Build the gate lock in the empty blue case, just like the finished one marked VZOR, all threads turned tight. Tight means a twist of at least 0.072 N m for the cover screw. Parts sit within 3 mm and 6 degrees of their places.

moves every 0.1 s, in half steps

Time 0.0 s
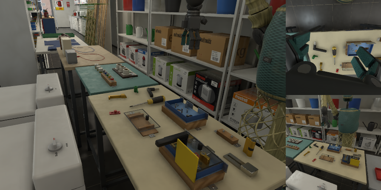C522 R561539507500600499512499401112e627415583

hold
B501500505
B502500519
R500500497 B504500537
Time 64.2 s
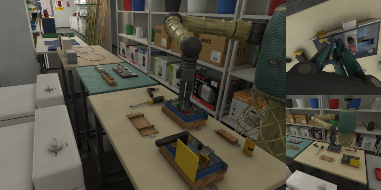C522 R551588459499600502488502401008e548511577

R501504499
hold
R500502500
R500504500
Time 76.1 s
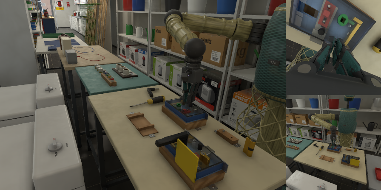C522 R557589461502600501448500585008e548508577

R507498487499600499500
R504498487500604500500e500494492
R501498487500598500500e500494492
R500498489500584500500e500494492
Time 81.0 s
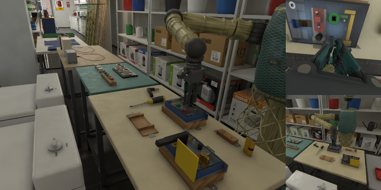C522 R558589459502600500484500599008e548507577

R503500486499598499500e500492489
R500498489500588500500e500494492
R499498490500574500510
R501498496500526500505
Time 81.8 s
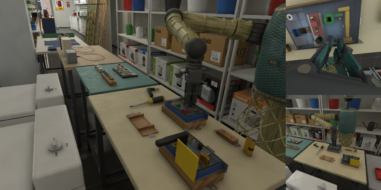C522 R558589459502600500488500599013e548506576

R497500511500400500500
R496498510500400500500
R494498508500400500500
R491498508500400500500e500510508
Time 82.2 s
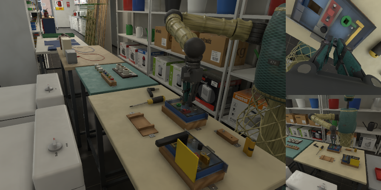C522 R557589461502600501430501572013e548508578

R490500507500400500500e500510506
R489502506501400499500e499512504
R489500503500400500500
R489500500500400500500
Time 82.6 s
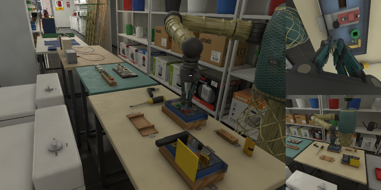C522 R554589462502600502400502496013e548510579

R489500497500402500500
R489498494500402500500e499508496
R490500493501400501500e499508496
R492500491501398501500e499506493
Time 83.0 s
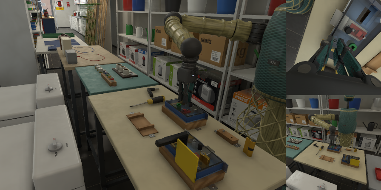C522 R552589461500600503429502430013e548511578

R493500490500398500500e499504493
R494500489500408500500e499504493
R496502490500422500500e499504493
R499502493500452500500e499506496
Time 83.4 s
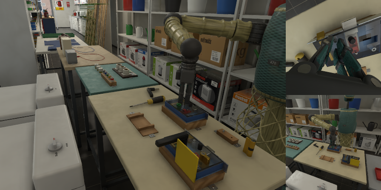C522 R551589459499600502484502401013e547512577

R500500497500482500500
hold
hold
R503498503500528500487
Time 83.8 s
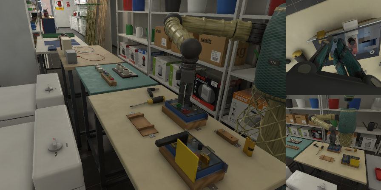C522 R551589459499600502485502401013e547512576

R503498506499560501500
R506498508499584501500
R507500510500596500500e501498510
R508500509500600500500e501498507
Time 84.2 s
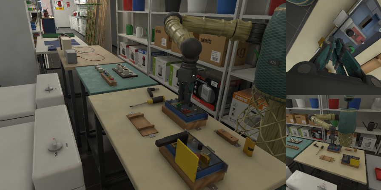C522 R552589461499600503429502429008e548511578

R511500509500600500500e501496507
R511500506500600500500e501494504
R513500504500600497500e501494501
R513500501499600499500e500500503
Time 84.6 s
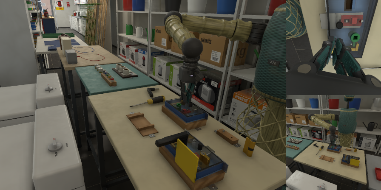C522 R554589462501600502400501496008e548510579

R513498499500600500500e500498500
R514498497500600500500e500496497
R513498493500600500500
R511498492499600499500
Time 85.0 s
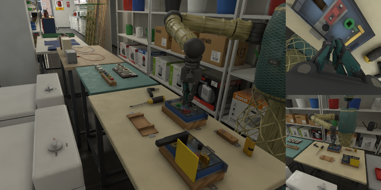C522 R557589461502600502424500565008e548509579

R510498490499600499500
R509498489500600500500e500494494
R506498489500600500500e500498492
R504498487499602499500e500494492
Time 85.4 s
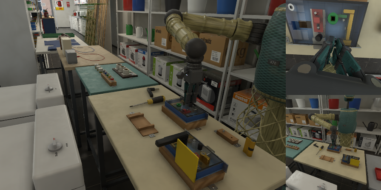C522 R558589459502600500488500599008e548507577

R501498487499600499500e500492492
R500498489500588500500e500492492
R500498492500562500510
R501498499500508500505
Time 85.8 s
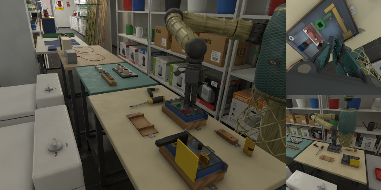C522 R558589457502600499541500591014e548506575

R504496504500454500500
R501498510500418500500
R499500513500402500500e500512514
R499500513500398500500e499518516
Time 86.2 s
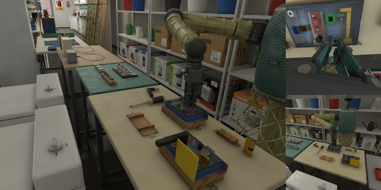C522 R558589459502600500491500600013e548506576

R499500513500398500500
R496500510500400500500
R494502508500400500500
R490500507500400500500e500510506
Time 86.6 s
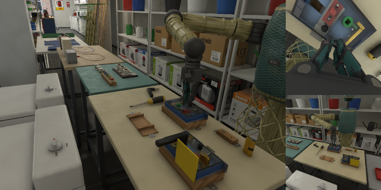C522 R557589462502600502419501559013e548508578

R489498506500400500500e500510506
R487500504500400500500e500508503
R489498500500400500500e499510501
R489500500500402500500
